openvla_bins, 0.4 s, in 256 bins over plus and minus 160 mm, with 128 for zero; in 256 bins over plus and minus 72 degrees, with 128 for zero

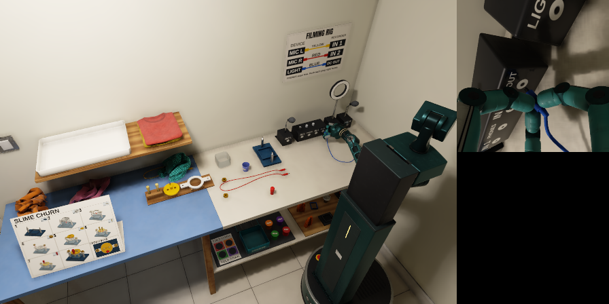R 648 -127 2108, -37 4 93, 14 99 1, 8, tips 0 -7 134, 13 7 136, -13 7 137. Base. Camera 2196, -2 -73 -68

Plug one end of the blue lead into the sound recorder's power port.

127 128 129 129 128 128 0 128 128 128 128 128 128 128 128 128 128 128 128
